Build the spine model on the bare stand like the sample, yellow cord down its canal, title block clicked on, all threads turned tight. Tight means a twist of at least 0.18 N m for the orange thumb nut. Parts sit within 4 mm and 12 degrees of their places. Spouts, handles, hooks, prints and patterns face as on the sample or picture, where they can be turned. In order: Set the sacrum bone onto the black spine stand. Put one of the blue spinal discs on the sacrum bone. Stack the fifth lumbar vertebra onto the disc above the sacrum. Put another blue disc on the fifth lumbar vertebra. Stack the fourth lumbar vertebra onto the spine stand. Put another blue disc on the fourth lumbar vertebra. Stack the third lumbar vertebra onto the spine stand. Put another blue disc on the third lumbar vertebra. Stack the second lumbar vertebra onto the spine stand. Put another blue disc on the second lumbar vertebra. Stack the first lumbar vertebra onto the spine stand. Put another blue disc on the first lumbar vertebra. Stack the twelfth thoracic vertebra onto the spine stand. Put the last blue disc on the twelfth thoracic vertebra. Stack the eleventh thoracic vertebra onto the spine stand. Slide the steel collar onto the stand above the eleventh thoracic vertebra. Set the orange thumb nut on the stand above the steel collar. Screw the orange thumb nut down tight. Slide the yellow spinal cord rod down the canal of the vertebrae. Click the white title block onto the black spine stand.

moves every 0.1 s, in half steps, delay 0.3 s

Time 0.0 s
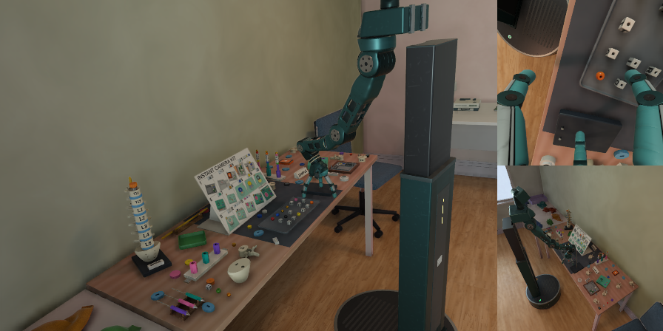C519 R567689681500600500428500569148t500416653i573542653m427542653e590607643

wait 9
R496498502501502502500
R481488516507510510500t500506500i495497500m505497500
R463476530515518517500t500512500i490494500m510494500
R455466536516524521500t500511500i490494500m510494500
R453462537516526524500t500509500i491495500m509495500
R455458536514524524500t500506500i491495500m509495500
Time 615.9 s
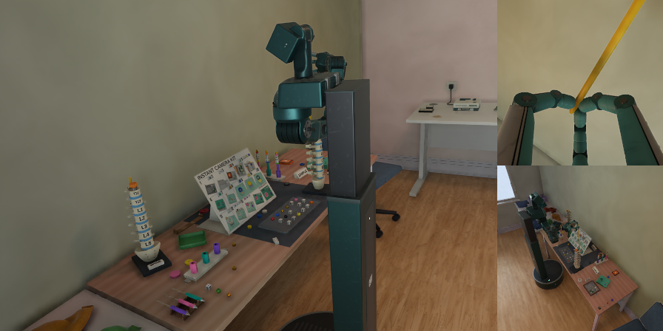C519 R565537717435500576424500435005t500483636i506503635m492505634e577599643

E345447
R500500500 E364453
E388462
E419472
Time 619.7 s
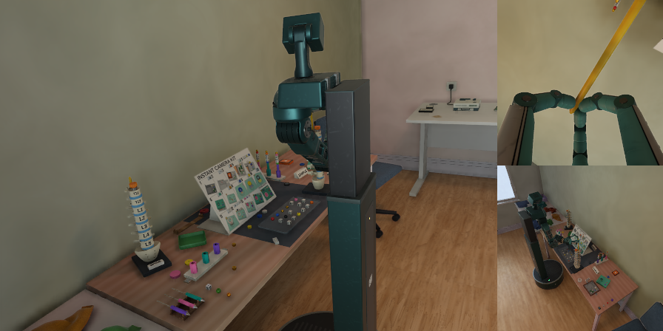C519 R565583717435504576424498435005t500483636i506503635m492505634e568632629

R500560500
R500558500
R500558500
R500552500
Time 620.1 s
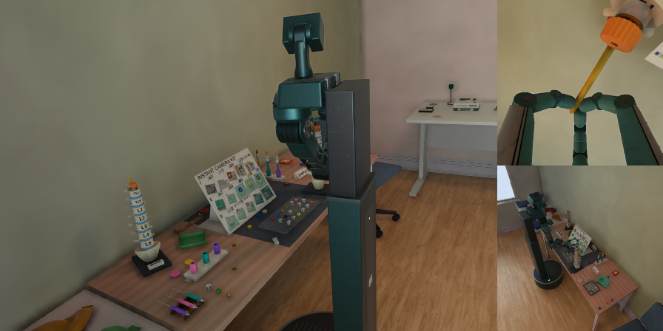C519 R565595717435504576424498435005t500483636i506503635m492505634e565639624

R498542501
R498532501
R497526499
R497522499
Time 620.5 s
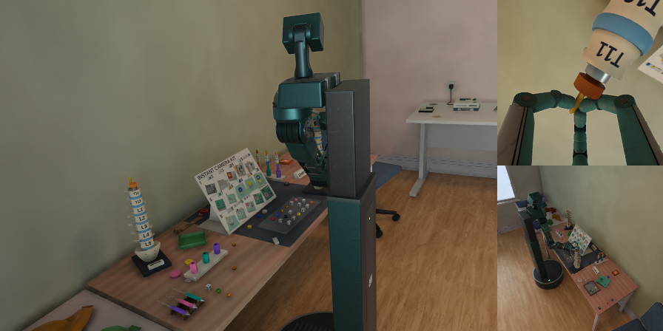C519 R565607717435504576424498435005t500483636i506503635m492505634e562644619

R496518499499500498500
R494520502t500511493m508495493
R495522504497500497500
hold
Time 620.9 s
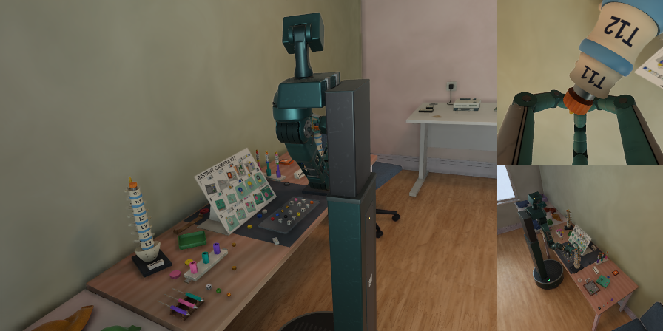C519 R565610717435503576424498435005t500483636i505503635m492505634e560646616

R501522504
hold
hold
R499512504
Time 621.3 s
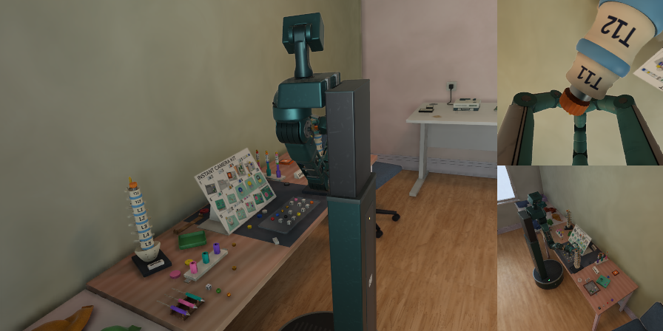C519 R564611717435504576424500435005t500483636i505503635m492505634e559646616

R500504506
R500496506
R501492504
R500492500498500501500
R499492498496500501500
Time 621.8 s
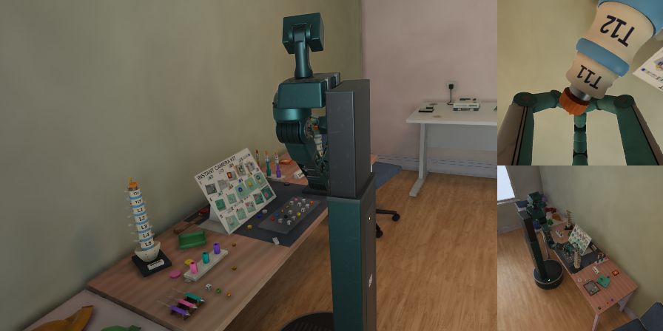C519 R564611717435505576424499435005t500483636i505503635m492504634e560646616

hold
hold
R501500502
hold
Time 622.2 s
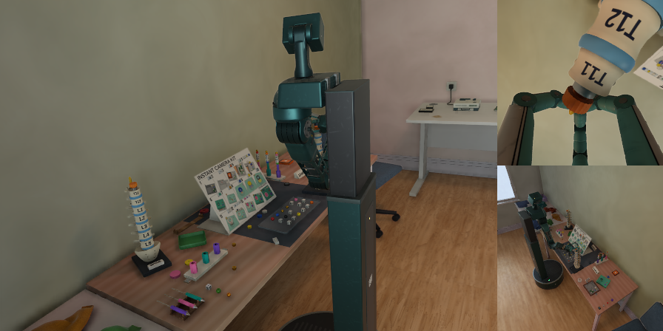C519 R564610717435506576424497435005t500483636i505503635m492504634e560645617

hold
R499504498
R499510498
R500512500
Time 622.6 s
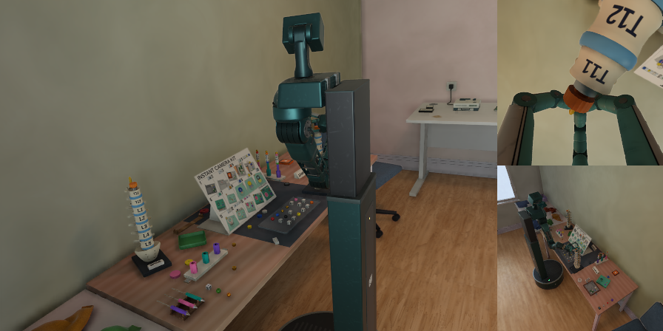C519 R564609718435506576424497435005t500483636i505503635m492504634e560645618

R500510500
R500508500
R500510500
R500510500
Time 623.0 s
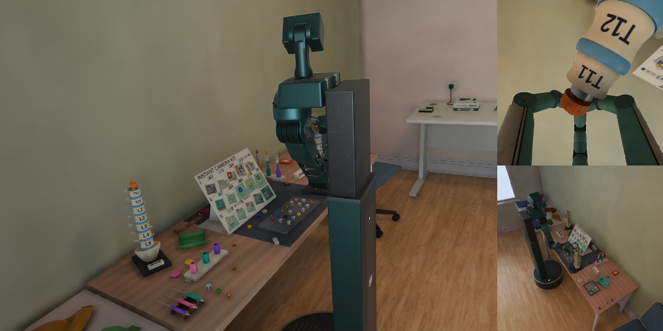C519 R564611717435506576424497435005t500483636i505503635m492504634e560646617

R500508500
hold
hold
hold
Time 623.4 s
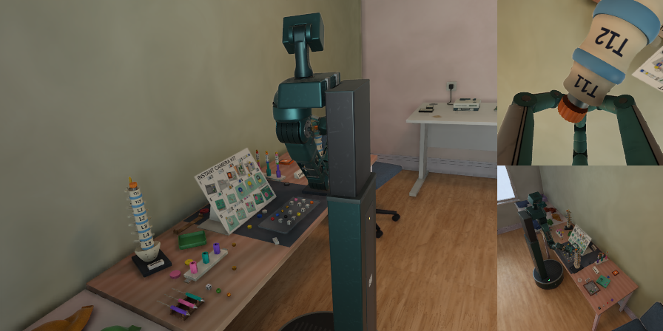C519 R564613718435506576424497435005t500483636i505503635m492504634e560646616

Rt500506497i494497495m504498496
Rt500500501i499500500m501500500
Rt500499500i501500500m499500500
Rt500499499i501501500m498501500
Rt500498499i502501500m498501500
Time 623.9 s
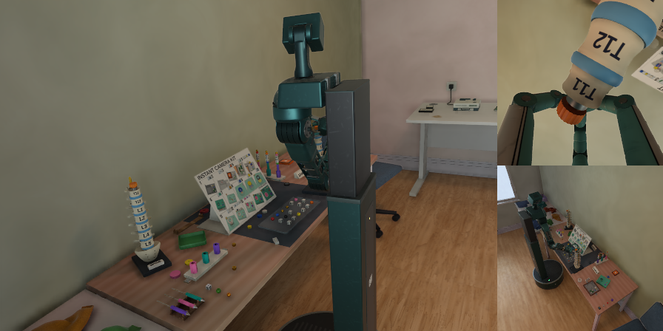C519 R564613717435506576424497435005t500483636i505503635m492504634e559647616

Rt500498499i503501499m497502500
Rt500491501i513507500m491505501
Rt500487502i518510501m486508502
Rt500486506i524514504m483510505
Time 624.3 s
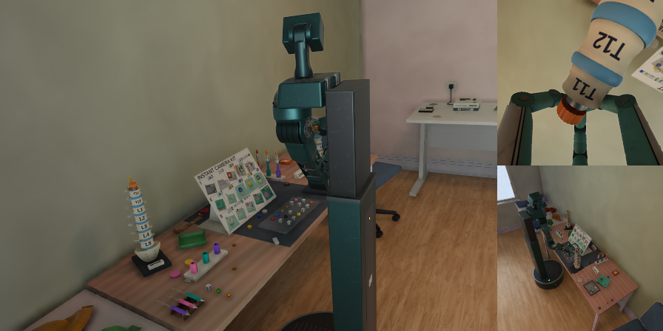C519 R564613718435506576424497435009t500481636i507504636m491505634e559647616

R498506501i524514506m487508505
Rt500496503i520511505
Rt500500499i515509505m496502502
R499506504t500501499i512507504
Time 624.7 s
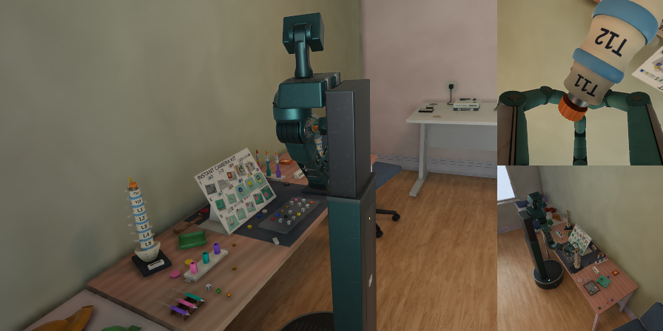C519 R564613717435506576424497435031t500470637i517510634m481511636e560646616

R500506506i510506504
R500500506i505503502
R501494502i499499501
R499486498i495497500
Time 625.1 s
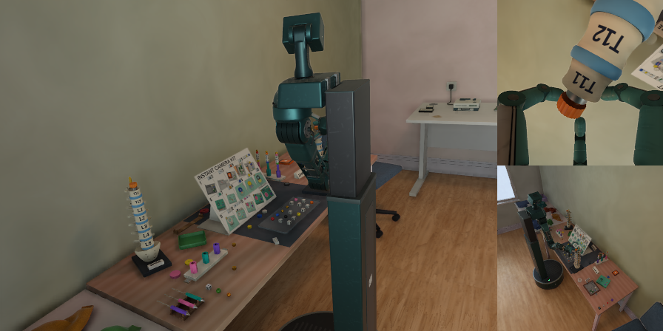C519 R564613717435506575424497435059t500465641i537521640m470517640e560646616

R499478498i492496500
R503470495i492495499
R509464491i493496498
R513468487
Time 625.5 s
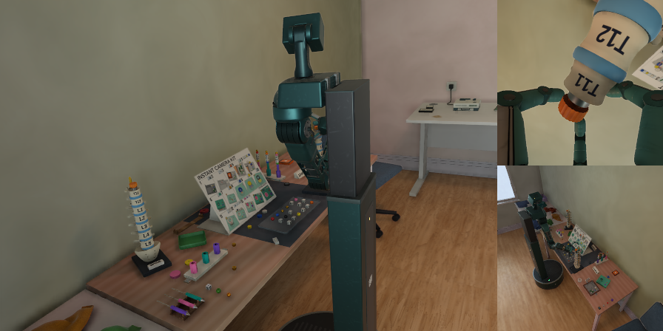C519 R564612717435506576424497435061t500465641i540523642m470517641e560646617

hold
hold
hold
R498500501
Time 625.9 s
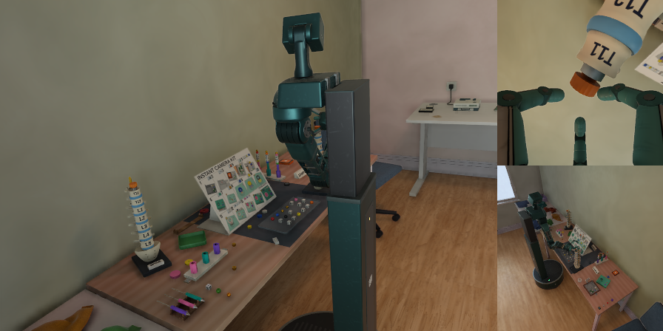C519 R565606716435506576424497435055t500465641i532518641m470517641e562644618

hold
R499496498t500498503i502501505m497502505
R493482498t500492511i506504511m493504511
R480464496498500501500t500487511i511507511m488507511
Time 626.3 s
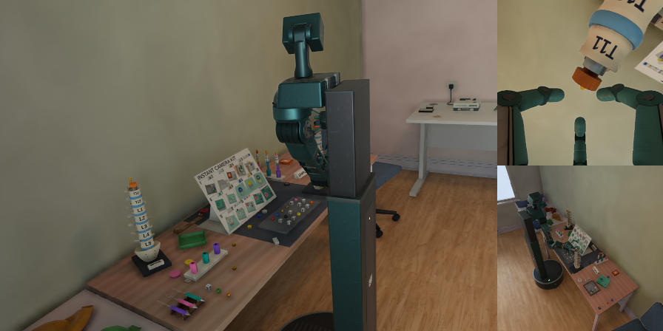C519 R566605716435506576424497435054t500465641i531518640m470517641e562644619

R460454492494500506500t500484507i514508506m486508506
R446452490492500513500t500485502i515508502m485509502
R466460494492504521500t500482500i515509500m485509500
R496472501493508530500t500481500i516509500m484509500
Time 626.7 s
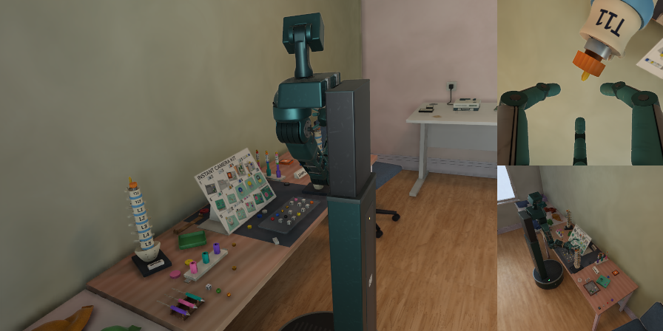C519 R563600715435507576424496435076t500454651i540523651m460523652e562643620

R519480506492510534500t500484500i516509500m484509500
R525482511493510536500t500482500i516509500m484509500
R525482511492510534500t500489501
R525482511492510534500t500492500i506503500m494503500
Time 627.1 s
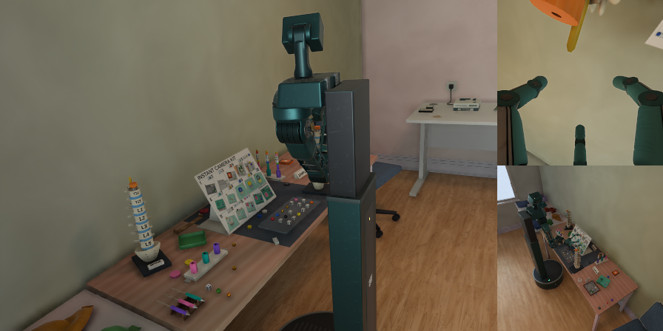C519 R558593714437500578424479439121t500431653i559534653m441534653e561641623

R524482509492512534500t500496499
R524484509493512536500t500499499
R524482509493512536500
R524482509492510534500
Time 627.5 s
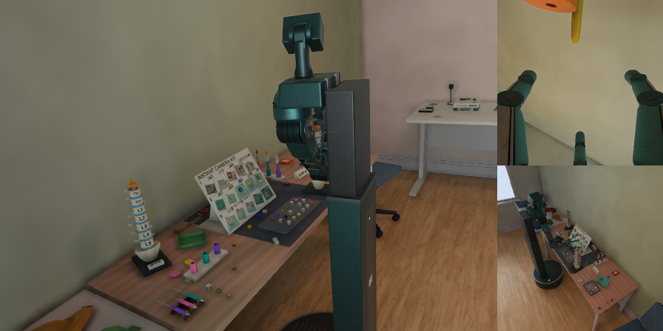C519 R564588717444489582428457446148t500416653i573542652m427542653e562639624

R524482509492510534500
R525482511494512534500
R523482511494512534500
R522480510492510534500
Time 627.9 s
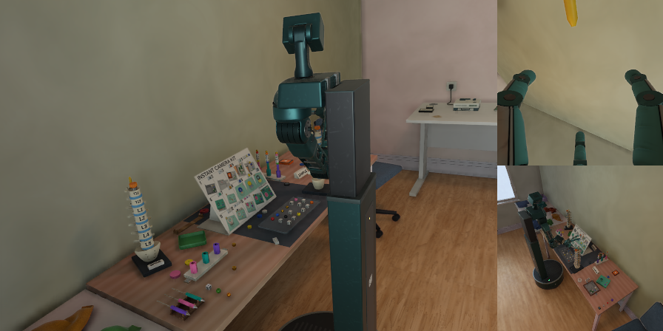C519 R569585719455481587437437454148t500416652i573542653m427542653e563638626

R522482510493510536500
R524482509493512536500
R522482510492512534500
R522480510492510534500
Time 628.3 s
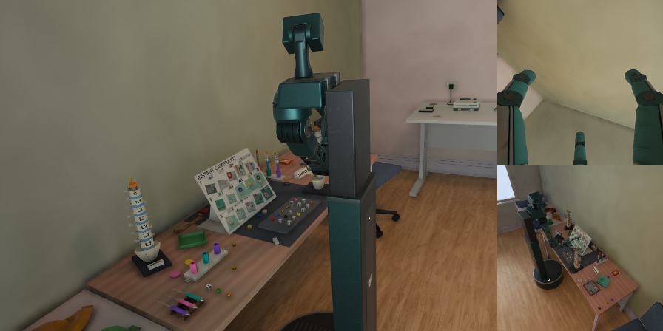C519 R574581721468476591452421462148t500416652i573542653m427542653e565635628

R525480511492510534500
R525482511493510536500
R525480511493512536500
R522480510492512534500
